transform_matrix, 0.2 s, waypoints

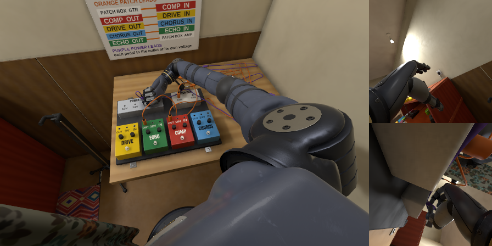R 596 -242 74, 55 77 -34, -81 59 2, 0, tips 17 37 106, 18 56 109, 7 45 63, -10 43 55, -22 42 50. L 518 287 299, 87 0 -50, -50 0 -87, 96, tips 15 12 123, 21 -106 124, 4 -106 125, -13 -107 122, -28 -104 102. Base. Head -42 55. Camera 100 -46 605, 42 -39 -82, -67 -74 0
right matrix: -0.211 -0.811 0.546 0.596 -0.263 0.585 0.767 -0.242 -0.941 0.019 -0.337 0.074; gripper: 0.000; thumb: 0.017 0.037 0.106; index: 0.018 0.056 0.109; middle: 0.007 0.045 0.063; ring: -0.010 0.043 0.055; little: -0.022 0.042 0.050
left matrix: -0.002 -0.496 0.868 0.518 -1.000 -0.002 -0.004 0.287 0.004 -0.868 -0.496 0.299; gripper: 0.096; thumb: 0.015 0.012 0.123; index: 0.021 -0.106 0.124; middle: 0.004 -0.106 0.125; ring: -0.013 -0.107 0.122; little: -0.028 -0.104 0.102
base: 0.000 0.000 0.000
head: -0.741 0.964

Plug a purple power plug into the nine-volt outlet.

right matrix: -0.216 -0.810 0.545 0.597 -0.268 0.586 0.765 -0.248 -0.939 0.019 -0.344 0.063; thumb: 0.021 0.057 0.094; index: 0.024 0.035 0.094; ring: -0.010 0.044 0.055; little: -0.022 0.042 0.051
left matrix: -0.002 -0.499 0.867 0.521 -1.000 -0.001 -0.003 0.285 0.002 -0.867 -0.499 0.298
